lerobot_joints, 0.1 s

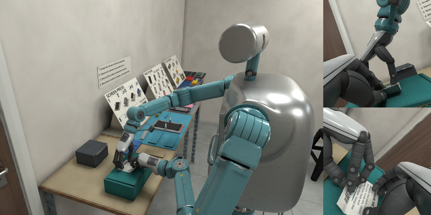R joints 74 7 -83 69 81 -51 -21, 507 82 88, 0 0 -100, 23 97 0, 36, tips 15 21 124, 21 72 125, 4 72 126. L joints 20 34 -66 119 -51 -66 104, 451 83 93, 67 -29 -69, -74 -24 -63, 0, tips 15 -39 124, 21 -48 125, 5 -53 125. Torso joints 343. Base. Camera 109 790 702, 29 -87 -39, -95 -33 3
{"right_j1.pos": 74.2, "right_j2.pos": 7.5, "right_j3.pos": -82.9, "right_j4.pos": 68.7, "right_j5.pos": 81.1, "right_j6.pos": -50.9, "right_j7.pos": -20.5, "right_grip.pos": 37, "right_thumb_x.pos": 15.0, "right_thumb_y.pos": 21.0, "right_thumb_z.pos": 124.2, "right_index_x.pos": 21.0, "right_index_y.pos": 71.6, "right_index_z.pos": 125.3, "right_middle_x.pos": 4.2, "right_middle_y.pos": 71.8, "right_middle_z.pos": 125.6, "left_j1.pos": 20.2, "left_j2.pos": 33.6, "left_j3.pos": -66.1, "left_j4.pos": 119.3, "left_j5.pos": -51.1, "left_j6.pos": -65.5, "left_j7.pos": 103.9, "left_grip.pos": 0, "left_thumb_x.pos": 14.6, "left_thumb_y.pos": -39.0, "left_thumb_z.pos": 123.6, "left_index_x.pos": 21.1, "left_index_y.pos": -47.7, "left_index_z.pos": 124.7, "left_middle_x.pos": 4.6, "left_middle_y.pos": -53.2, "left_middle_z.pos": 125.0, "t1.pos": 342.9, "forward.pos": 0.0, "left.pos": 0.0, "turn_left.pos": 0.0}

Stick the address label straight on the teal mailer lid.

{"right_j1.pos": 73.3, "right_j2.pos": 7.4, "right_j3.pos": -83.2, "right_j4.pos": 68.5, "right_j5.pos": 80.4, "right_j6.pos": -49.9, "right_j7.pos": -20.7, "right_grip.pos": 38, "right_thumb_x.pos": 15.3, "right_thumb_y.pos": 21.6, "right_thumb_z.pos": 124.9, "right_index_x.pos": 21.1, "right_index_y.pos": 72.0, "right_index_z.pos": 125.4, "right_middle_x.pos": 4.2, "right_middle_y.pos": 72.1, "right_middle_z.pos": 125.7, "left_j1.pos": 20.1, "left_j2.pos": 33.7, "left_j3.pos": -66.1, "left_j4.pos": 119.2, "left_j5.pos": -51.0, "left_j6.pos": -65.4, "left_j7.pos": 104.1, "left_grip.pos": 0, "left_thumb_x.pos": 17.8, "left_thumb_y.pos": -50.9, "left_thumb_z.pos": 119.5, "left_index_x.pos": 20.1, "left_index_y.pos": -41.3, "left_index_z.pos": 122.2, "left_middle_x.pos": 4.0, "left_middle_y.pos": -50.6, "left_middle_z.pos": 123.9, "t1.pos": 342.8, "forward.pos": 0.0, "left.pos": -0.1, "turn_left.pos": 0.0}
